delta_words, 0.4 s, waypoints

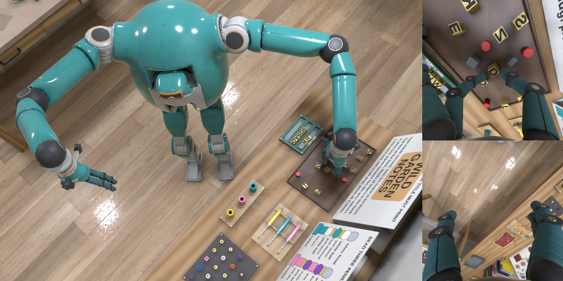R -500 1022 383, 0 100 0, 100 0 0, 126, tips 0 -75 146, 12 74 147, -12 74 147. L 287 1312 531, -2 100 4, 26 5 -96, 65, tips 0 20 146, 12 -104 128, -12 -19 146. Base. Camera 1361, -11 89 45, 99 12 0

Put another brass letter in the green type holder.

R right 0 L right 2 down 17 away 1 open 1i500500501m500500500 B500500500
